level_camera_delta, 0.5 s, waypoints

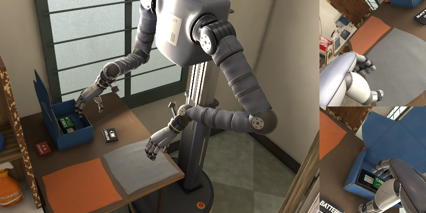R -253 942 1152, -3 100 2, -90 -2 -43, 81, tips 15 -1 125, 21 94 126, 4 95 125, -12 95 122, -27 94 107. L 58 995 972, -1 100 -4, 93 2 37, 50, tips 15 -14 124, 21 -79 126, 4 -79 126, -12 -80 122, -27 -82 109. Base. Camera 1086, 4 61 79, 100 -7 0

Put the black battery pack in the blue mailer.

R583556485501509500501t500500500i500500500m500500501r500500500l499503499 L500500500500500500501t500500500i500500500m500501500r500499500
